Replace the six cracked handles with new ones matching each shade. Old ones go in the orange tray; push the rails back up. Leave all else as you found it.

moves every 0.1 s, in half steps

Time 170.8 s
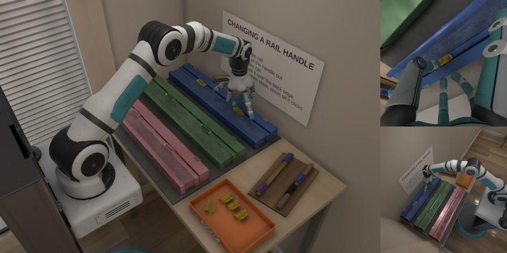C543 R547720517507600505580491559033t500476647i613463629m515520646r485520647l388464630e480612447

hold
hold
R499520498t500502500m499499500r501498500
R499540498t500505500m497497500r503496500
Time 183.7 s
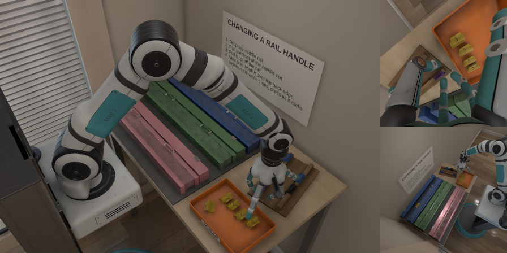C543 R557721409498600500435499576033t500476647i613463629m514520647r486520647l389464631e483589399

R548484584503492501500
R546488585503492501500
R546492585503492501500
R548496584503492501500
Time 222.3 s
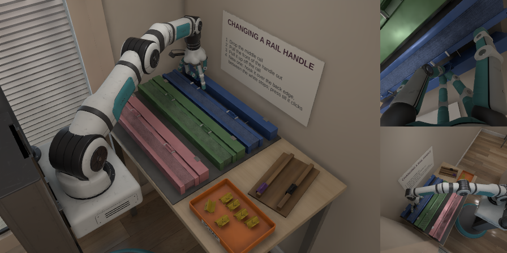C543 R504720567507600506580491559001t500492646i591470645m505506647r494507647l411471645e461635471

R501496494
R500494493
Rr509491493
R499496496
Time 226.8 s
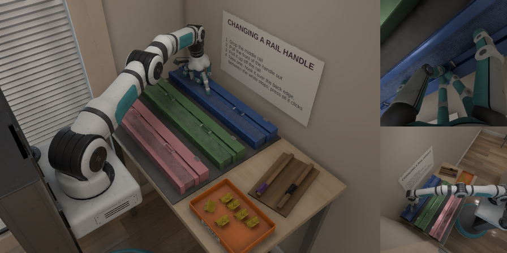C543 R509730570511599509580486559000t500492646i590471645m505506647r494506646l410471645e462646472

Rm500500499r500500499
Rt500499500m500500499r500500499
Rt500499500m500500499r500500499
Rt500497499m501502499r499501499
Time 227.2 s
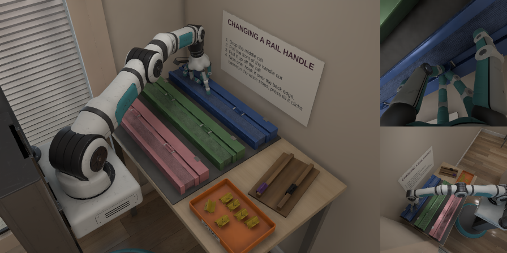C543 R509729570511599509580486559004t500489646i590471645m506507647r492507647l410471645e462645472

Rt500496499m501502499r499502499
Rt500496500
Ri504499498m501502500r499502500l496499498
Ri512496493m503505501r499503501l488496493
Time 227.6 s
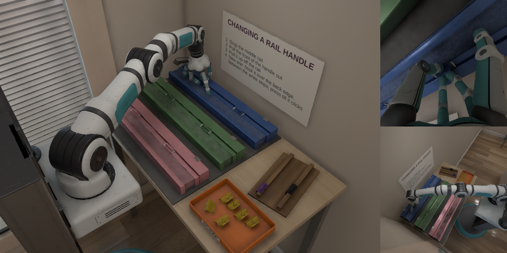C543 R509730570511599509580485559010t500485645i591471644m507509646r491509646l408470644e462645472

Rt500499501i515495491r500503501l487496492
Ri514495491m502503501r500503501l485495490
Ri512496491l488496491
Ri508497493r500502500l491497492
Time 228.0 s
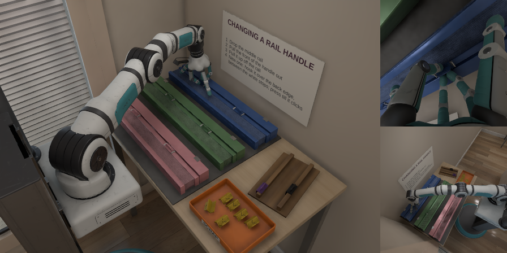C543 R509730570511599509580485559013t500485646i608465633m509512646r491511646l391464633e462645472

Ri505498495m500501500r500502500
R499494496t500498500i503499497m502503500r498504500l496499496
R499476496t500495500i504499496m504507500r497505500l498499498
R498456494t500492500i504499496m505508500r495507500
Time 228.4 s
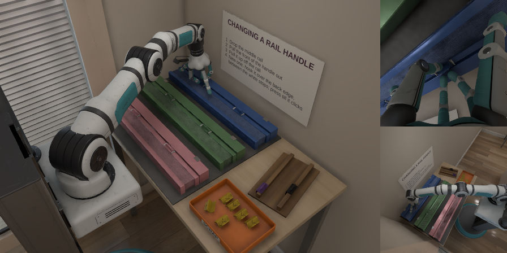C543 R509727570511599509580485559021t500481646i610464632m511516646r489515646l391464633e462644472

R495444492498500501500t500490500m506508500r494508500l497499498
R492442491497500502500t500489500i502499498m507508500r493509500l496499496
R485438488496500505500t500488500m507509500r493510500
R479432483497500507500t500488500m507510500r493510500
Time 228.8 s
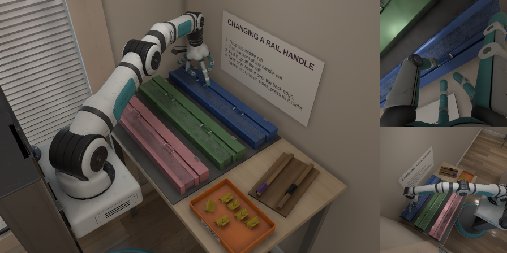C543 R507714568509599507580489559047t500468646i610464632m519525646r482525646l388464630e462637471

R469434475497500507500t500490500i504499496m506509500r493509500
R462440468494500506500
R454450463494500506500t500497500
R450462461494500506500
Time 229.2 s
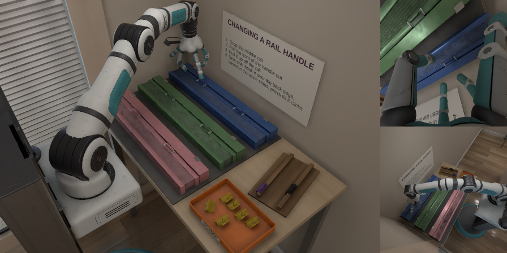C543 R498703562505600504580494559064t500460646i610464632m523532646r476533646l388463629e458622467

R450472461494500506500
R453482464496500508500
R465490473
R478494481498500504500
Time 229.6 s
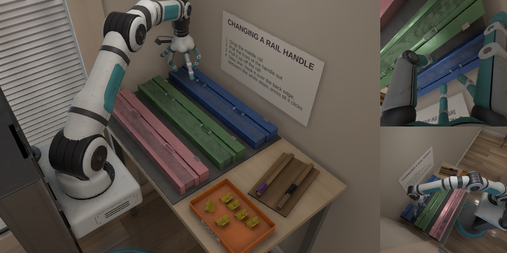C543 R489700556501600501580499559065t500460646i610464632m524533646r476533646l388463629e454611462

hold
R497498495
hold
hold
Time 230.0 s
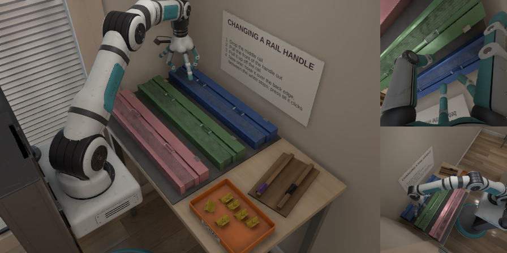C543 R488700555500600501580500559065t500460646i610464632m524533646r476533646l388463629e454610462

hold
hold
hold
hold
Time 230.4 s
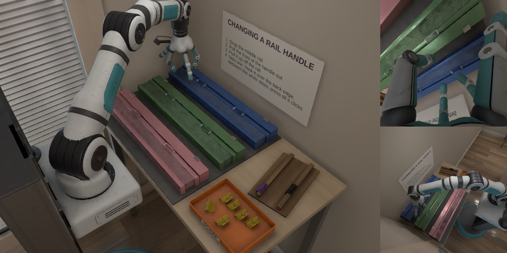C543 R488700555500600501580500559065t500460646i610464632m524533646r476533646l388463629e454610462

done
